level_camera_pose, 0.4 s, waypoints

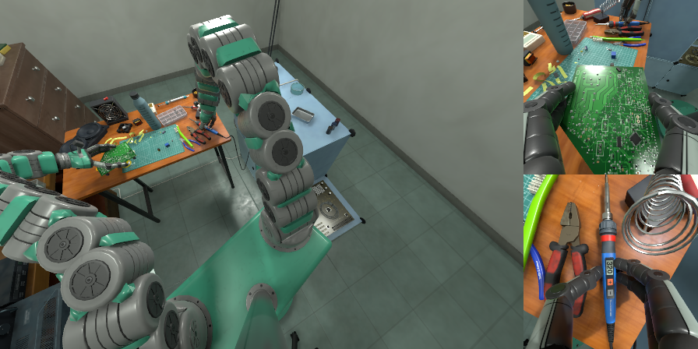R -301 703 707, -32 93 19, 51 0 86, 13, tips 0 -18 146, 12 11 146, -12 13 146. L -639 629 454, 58 58 57, 69 1 -72, 102, tips 0 61 146, 12 -56 146, -12 -59 146. Camera 1474, 0 87 50, 100 0 0
R425676427468593519551500586013t500500500i500500500m500500500 L340657364558558557569501428102t500500500i500500500m500500500

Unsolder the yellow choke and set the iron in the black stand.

R425676427469593519551500586021t500495499i500507500m500506499 L340657364558559557569501428087t500464499i500518500m500533501
